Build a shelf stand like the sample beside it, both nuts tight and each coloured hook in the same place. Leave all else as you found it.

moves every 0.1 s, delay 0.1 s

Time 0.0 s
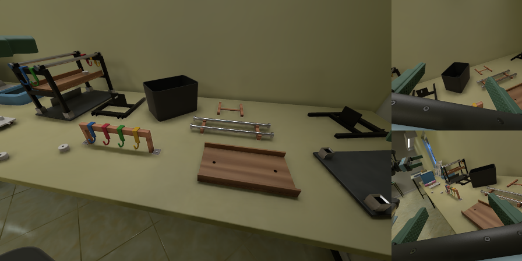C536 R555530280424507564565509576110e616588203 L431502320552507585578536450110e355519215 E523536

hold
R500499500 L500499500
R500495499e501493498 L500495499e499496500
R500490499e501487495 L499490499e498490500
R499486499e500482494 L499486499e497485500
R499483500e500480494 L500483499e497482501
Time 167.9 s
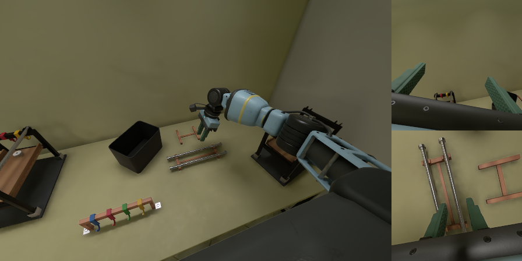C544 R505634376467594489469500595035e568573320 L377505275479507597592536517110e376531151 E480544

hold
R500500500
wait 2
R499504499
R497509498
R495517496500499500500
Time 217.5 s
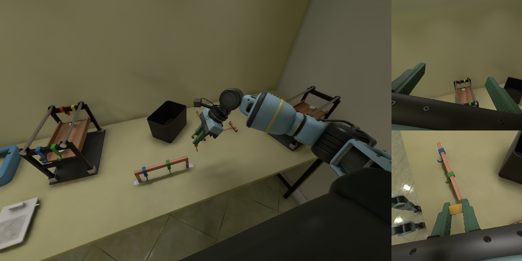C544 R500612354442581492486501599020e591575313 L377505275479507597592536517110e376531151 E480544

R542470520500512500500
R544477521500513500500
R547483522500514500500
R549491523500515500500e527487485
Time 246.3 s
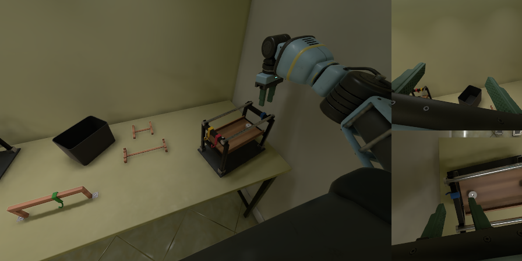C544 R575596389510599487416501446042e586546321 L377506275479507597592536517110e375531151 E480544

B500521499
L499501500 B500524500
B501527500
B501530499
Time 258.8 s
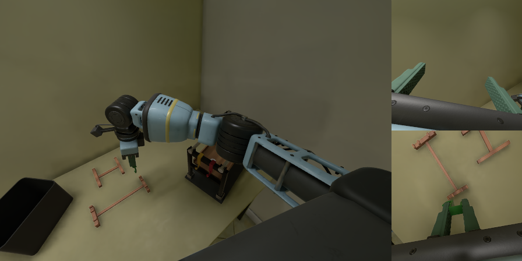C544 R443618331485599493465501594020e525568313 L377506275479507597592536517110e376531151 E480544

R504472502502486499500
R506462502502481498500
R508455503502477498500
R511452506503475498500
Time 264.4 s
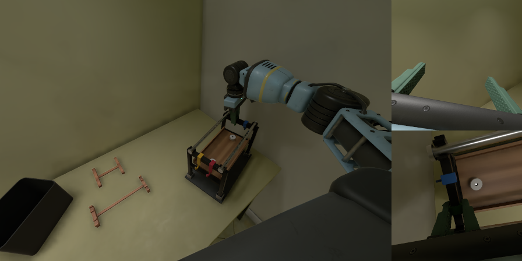C544 R545614382514599491440501420020e579555323 L377506275479507597592536517110e376531151 E480544

R499510499
R499512499
R499515499
R499517499
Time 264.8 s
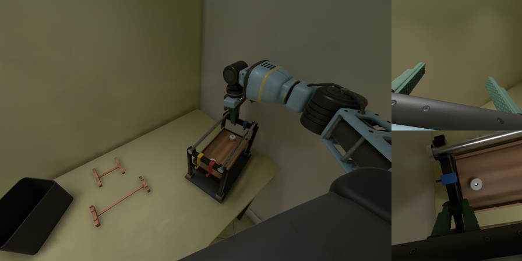C544 R545615383514599491440501420020e578555323 L377506275479507597592536517110e376531152 E480544

R499519499
R499520499
R499522499
R500502502500500500500 L500501504
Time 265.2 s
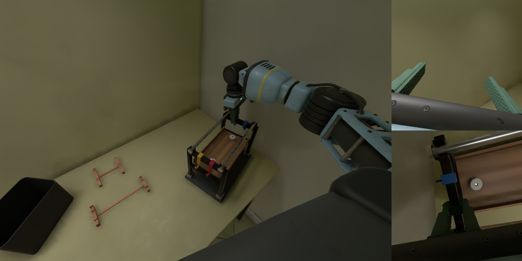C544 R545615383514599491440501420020e578555324 L377506275479507597592536517110e376531152 E480544

hold
hold
hold
hold
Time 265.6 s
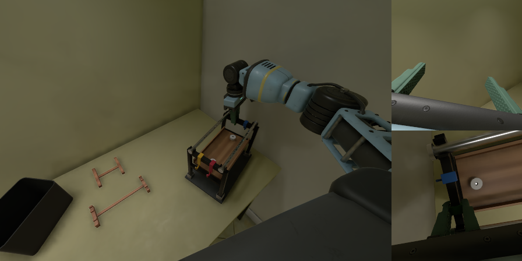C544 R545614382514599491440501420020e578555323 L377506275479507597592536517110e375531151 E480544

hold
R500502501500500500528
R501501501
R501499501
R500496501 L500500500
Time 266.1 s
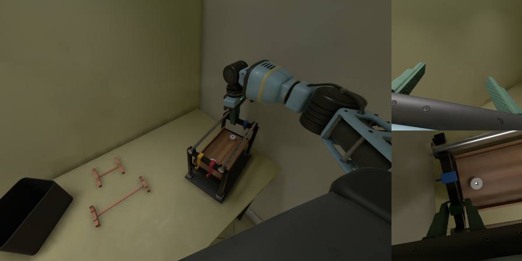C544 R545614383514599491440501420037e578555323 L377506275479507597592536517110e376531151 E480544

R499493500
R498487500
R498480501
R499473500
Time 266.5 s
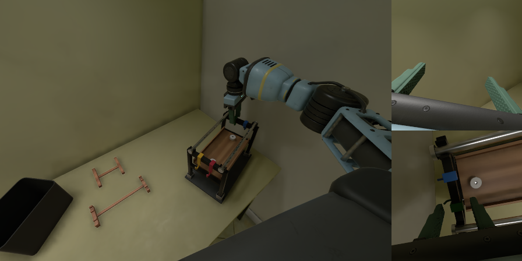C544 R544611383514599491440501420048e578554323 L377506275479507597592536517110e376531151 E480544

R500468496
R503467489
R507469481e522486495
R510473473e529488492
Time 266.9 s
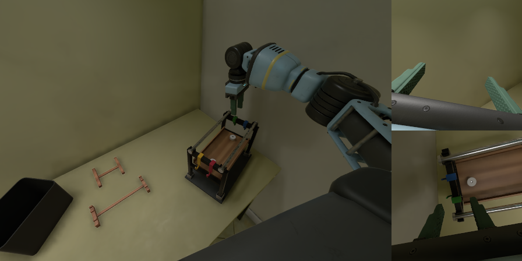C544 R544598381514599491440501420048e581548323 L377506275479507597592536517110e376531151 E480544

R512477468e533488489
R512482469e529487489
R510486473e523487490
R506491482e515489493
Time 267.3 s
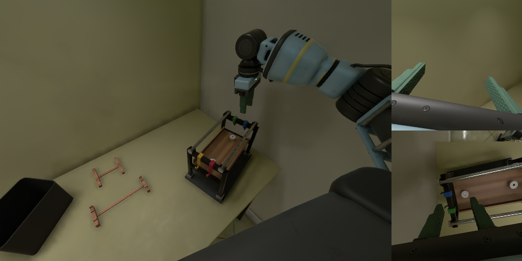C544 R549587368514599492440502420048e594543318 L377506276479507597592536517110e375531151 E480544

R504497490e508493496
R502499495
hold
R500501500
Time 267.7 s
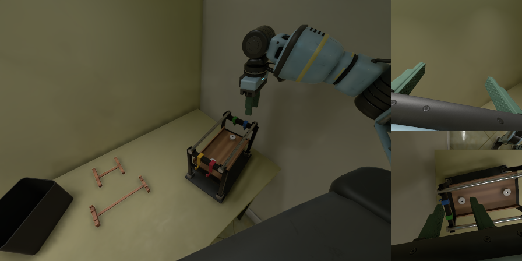C544 R551584363513599491440501420048e599540316 L376507276479507597592536517110e375531151 E480544

hold
hold
hold
hold
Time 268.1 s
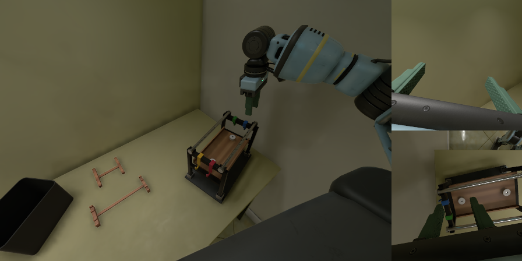C544 R551585363513599491440501420048e599540316 L377507276479507597592536517110e375531151 E480544

hold
hold
hold
hold
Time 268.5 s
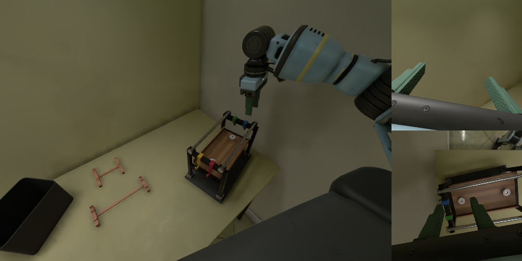C544 R551585363513599491440501420048e599540316 L377507276479507597592536517110e375531151 E480544

done
